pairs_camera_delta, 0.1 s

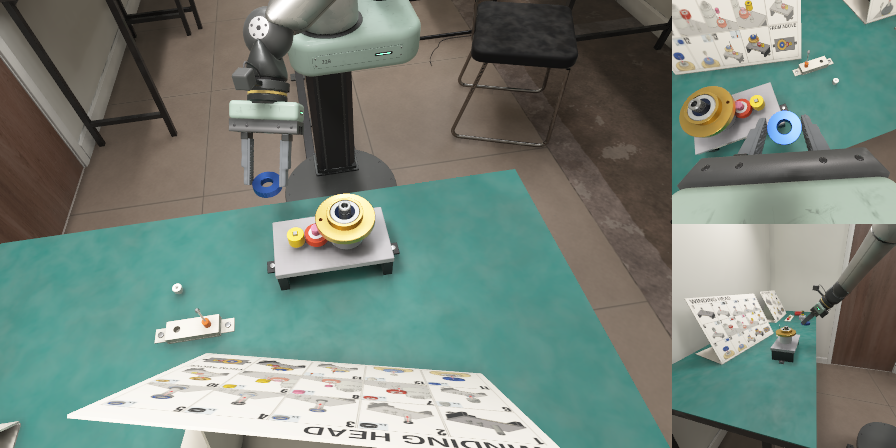R -115 -75 694, -5 98 18, -99 -7 13, 48. Base. Camera 643, -6 -60 -80

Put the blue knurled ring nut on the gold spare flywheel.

position x=+34 y=-4 z=-34 rotation rx=-0.1 ry=-1.2 rz=-1.6 grip=-10 | base forward=+0 left=+0 turn_left=+0.0
